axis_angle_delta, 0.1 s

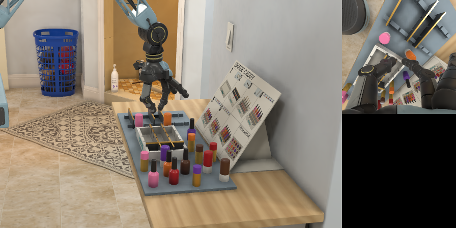R 698 24 118, 9 4 -99, 90 42 10, 13, tips 0 -19 176, 30 125 157, 0 17 178, -30 124 157. Camera 105 -1649 738, 34 88 -34, 94 -35 4

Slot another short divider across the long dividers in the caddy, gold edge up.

position: 0.9 4.5 -0.4; rotation: 0.00 0.00 -1.00 12.5; thumb: 0.0 0.0 0.0; index: 0.0 -0.1 0.0; middle: 0.0 0.0 0.0; ring: 0.0 0.0 0.0
